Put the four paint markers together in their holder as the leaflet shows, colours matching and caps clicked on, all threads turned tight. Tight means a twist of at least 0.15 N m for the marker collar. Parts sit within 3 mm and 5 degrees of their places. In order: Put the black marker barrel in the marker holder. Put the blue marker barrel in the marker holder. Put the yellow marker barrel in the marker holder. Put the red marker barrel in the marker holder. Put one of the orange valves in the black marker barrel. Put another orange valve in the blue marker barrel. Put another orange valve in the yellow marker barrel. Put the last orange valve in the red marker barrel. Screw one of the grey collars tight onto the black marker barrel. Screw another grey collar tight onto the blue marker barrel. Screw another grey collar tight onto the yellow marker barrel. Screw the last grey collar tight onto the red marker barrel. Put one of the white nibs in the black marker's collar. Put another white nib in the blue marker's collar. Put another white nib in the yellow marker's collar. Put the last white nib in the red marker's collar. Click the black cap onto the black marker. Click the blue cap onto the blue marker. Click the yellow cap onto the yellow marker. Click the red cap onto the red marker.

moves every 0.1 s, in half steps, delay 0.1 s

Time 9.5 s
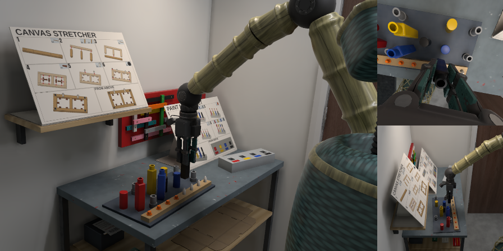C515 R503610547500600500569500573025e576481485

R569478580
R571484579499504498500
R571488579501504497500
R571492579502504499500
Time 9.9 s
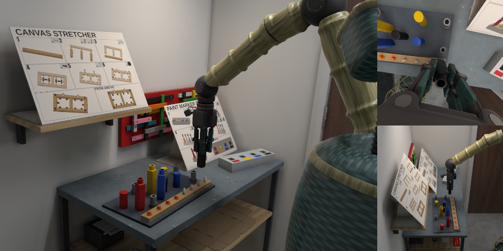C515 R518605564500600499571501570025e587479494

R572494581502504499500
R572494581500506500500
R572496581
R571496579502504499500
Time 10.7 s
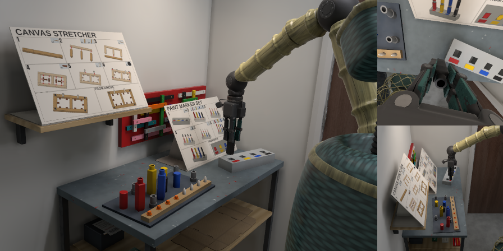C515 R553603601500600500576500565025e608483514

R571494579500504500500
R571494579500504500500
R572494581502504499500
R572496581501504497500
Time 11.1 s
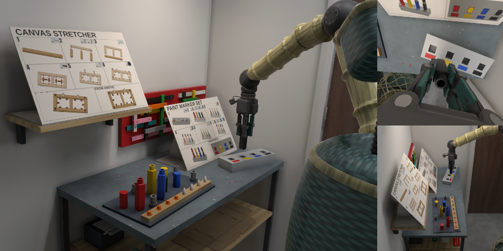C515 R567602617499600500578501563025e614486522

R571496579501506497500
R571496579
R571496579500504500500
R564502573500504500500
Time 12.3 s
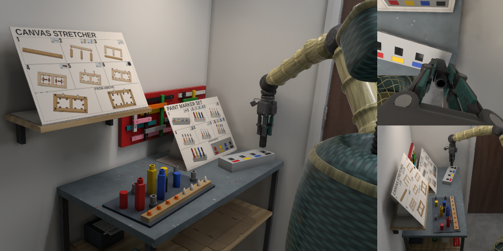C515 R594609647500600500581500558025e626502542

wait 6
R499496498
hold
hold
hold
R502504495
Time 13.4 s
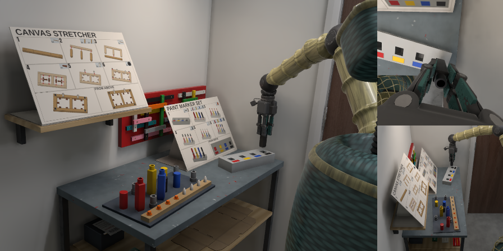C515 R594609647500600500581500558025e626502542

R504508490
R504518488
R502530488
R501540493
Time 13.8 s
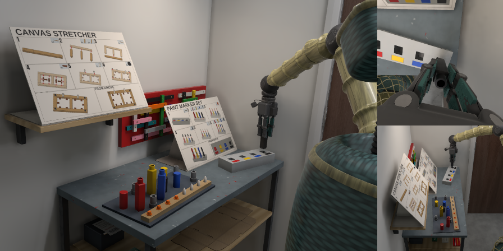C515 R595612645500600500581500558025e626502542

R499542498
R499538498
R499530498501500502500
R499518498
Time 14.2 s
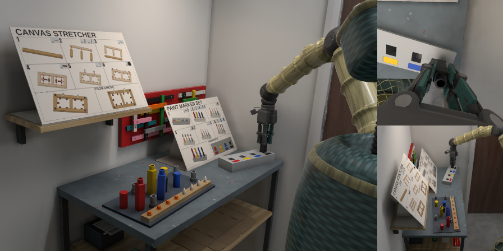C515 R595621644500600500581500558025e626504544

R499508498
hold
hold
R500498500
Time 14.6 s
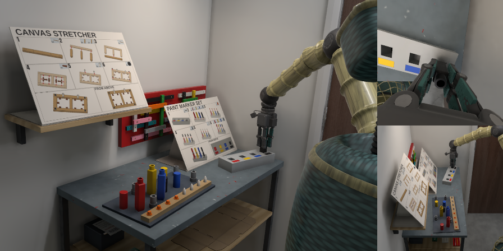C515 R595623644500600500581500558025e626505545

hold
R499500498500500500515
hold
hold
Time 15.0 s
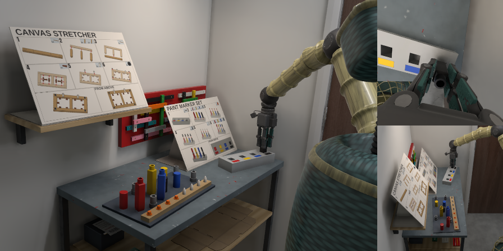C515 R595623644500600500581500558040e626505545

hold
R500496500
R500482500
R499466498
R497440499500498500500
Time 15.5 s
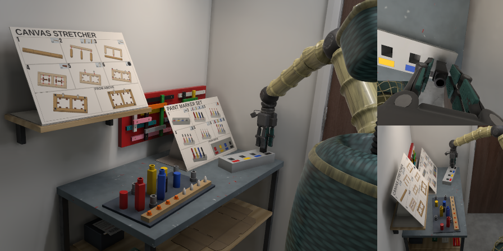C515 R595622645500600500581500558041e626505544

R496424495
R484428481500494500500
R468446463500490500500
R448470441499488498500
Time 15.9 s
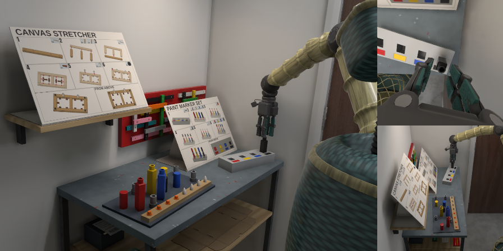C515 R594608643499600500580500560041e627499539

R433486426499486498500
R425492418500484500500
R425494418500484500500
R427496417498484501500
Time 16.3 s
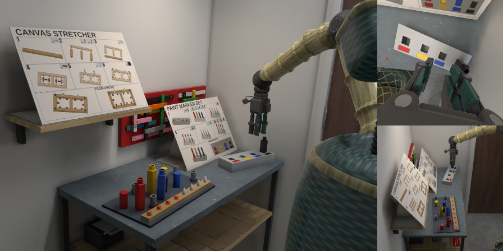C515 R578603626500600501572500569041e621490527

R425496418498484501500
R425496418498484501500
R425494418500484500503
R425494418500486500500
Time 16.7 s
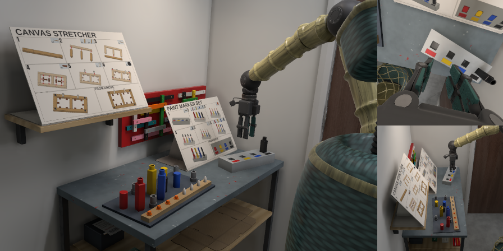C515 R562603609500600500563500577041e614484518

R425496418498486501500
R425496418498484501500
R428496419498484501500
R425496418498484501500
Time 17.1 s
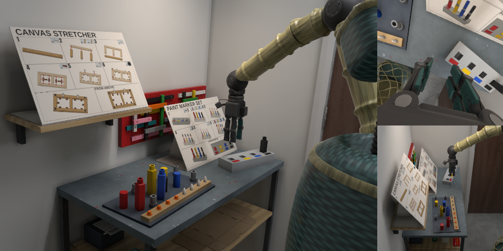C515 R545602591500600500554499584044e607481510

R425496418498484501500
R426496420500484500500
R428496419500484500500
R427496417498484501500
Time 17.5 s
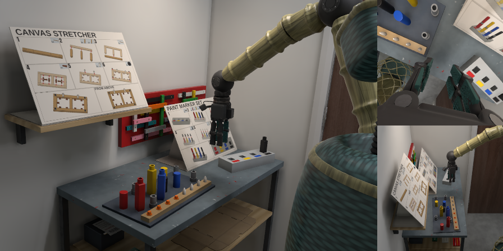C515 R531601576501600500545499589044e602479504

R425496418499486503500
R426496420499486503500
R425494418498484501500
R425494418500484500500
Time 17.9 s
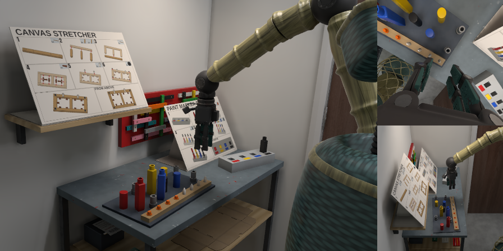C515 R515601558500600500534500594044e594478496

R426496420500484500500
R426496420498484501500
R427498422498484501500
R433506426498486501500
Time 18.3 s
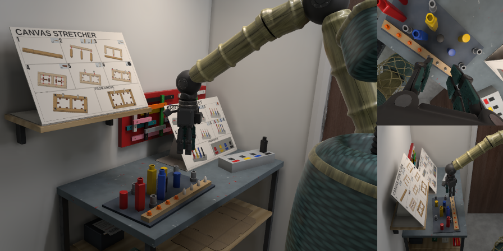C515 R496600538501600500521500598044e583479487

R440512434499488503500
R458524455499490503500
R476534473500494500500
R491532489
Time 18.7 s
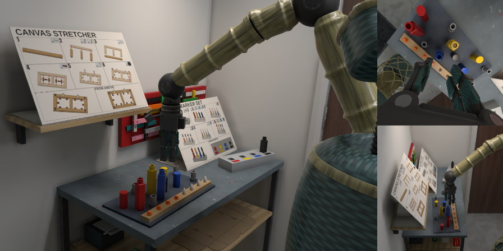C515 R485602527500600500513500599044e578480485

R498522496
R503512501
R501504502
hold
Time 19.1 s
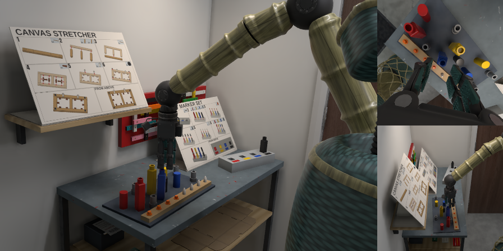C515 R484608525500600500512500599044e575482485

R499498498500498500500
hold
hold
hold
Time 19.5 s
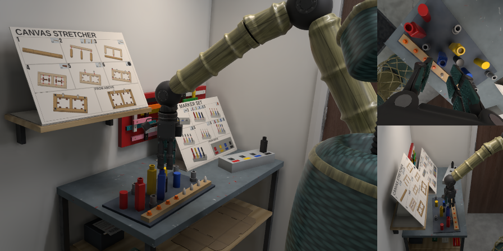C515 R484607525500600500511500599044e575482485

R500500500
hold
R501502502
hold
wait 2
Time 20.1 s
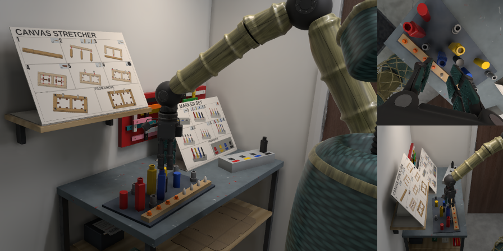C515 R484608526500600500511500599044e575482486

R501510502
R502526504500502500500
R501544502
R500554500
R501552497
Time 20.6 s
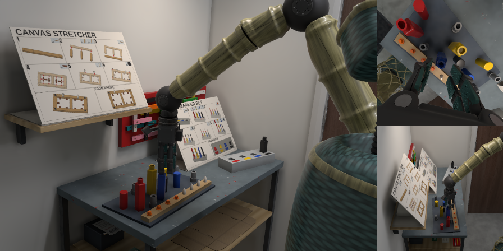C515 R484613526500600500512500599044e572484487

R502542499
R500528500
R500516500
R500506500
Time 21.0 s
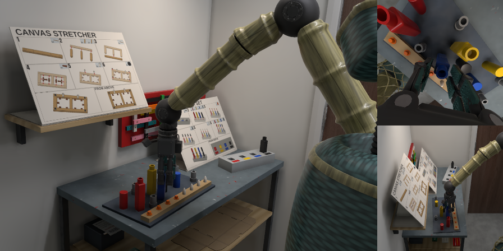C515 R485623526501600500512500599044e568488489

hold
R499500498500500500471
hold
hold
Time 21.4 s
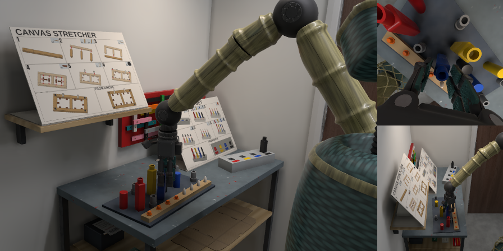C515 R484624526501600500512500599030e567488489

R500498500
hold
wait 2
R500484500501502502500
R503468501501504502500
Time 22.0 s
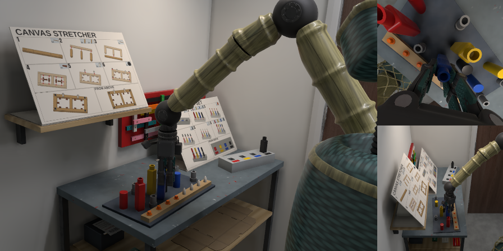C515 R484624526501600500512500599025e567488489

R510442509500508500500
R520426522499512498500
R537426543500516500500
R555440562500516500500
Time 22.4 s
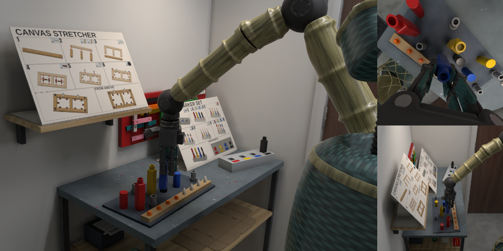C515 R487610529500600500520500598025e577482487

R566456572500516500500
R569468578499516498500
R569478580499516498500
R569484580500516500500
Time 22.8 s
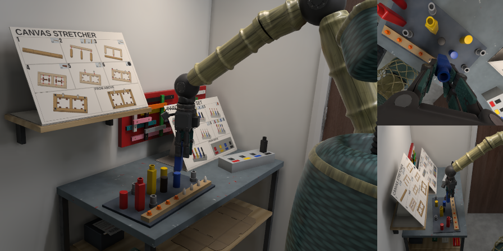C515 R502601545500600499531501595025e588478492

R571488579502516499500
R574490580502516499500
R572494581502516499500
R572498581502516499500
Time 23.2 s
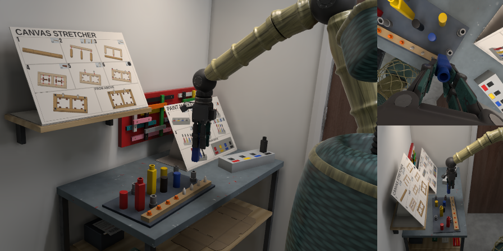C515 R518599563499600500543501590025e597478498

R572500581501518497500
R571502579499518498500
R572502581500516500500
R573502583502516499500
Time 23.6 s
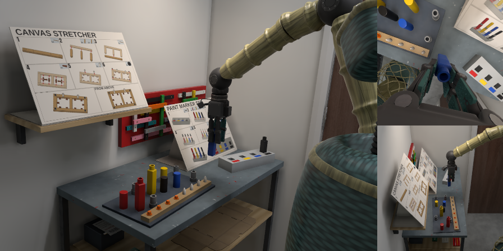C515 R532599578500600499553501585025e602479504

R572502581502516499500
R571502579502516499500
R571502579502516499500
R572502581502516499500
